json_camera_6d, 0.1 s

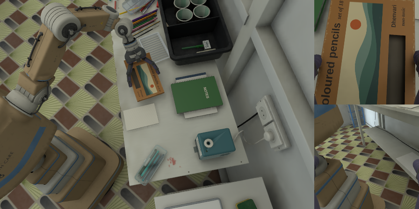R -412 449 797, 15 -84 52, 97 22 7, 126, tips 0 -74 146, 0 74 147. L -59 -124 970, 30 77 55, -90 43 -10, 125, tips 0 72 147, 0 -69 147. Camera 917, -7 -36 -93
{"right": {"position": [-0.412, 0.449, 0.797], "rotation": [0.174, -0.500, -0.849, 0.974, 0.217, 0.072], "gripper": 0.126, "thumb": [0.000, -0.074, 0.146], "index": [0.000, 0.074, 0.147]}, "left": {"position": [-0.059, -0.124, 0.970], "rotation": [0.314, 0.468, -0.826, -0.899, 0.426, -0.100], "gripper": 0.125, "thumb": [0.000, 0.072, 0.147], "index": [0.000, -0.069, 0.147]}}

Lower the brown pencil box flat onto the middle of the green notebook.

{"right": {"position": [-0.412, 0.449, 0.797], "rotation": [0.172, -0.499, -0.849, 0.974, 0.216, 0.070], "gripper": 0.126, "thumb": [0.000, -0.074, 0.146], "index": [0.000, 0.074, 0.147]}, "left": {"position": [-0.039, -0.111, 0.962], "rotation": [0.425, 0.405, -0.810, -0.821, 0.550, -0.156], "gripper": 0.110, "thumb": [0.000, 0.067, 0.148], "index": [0.000, -0.060, 0.149]}}
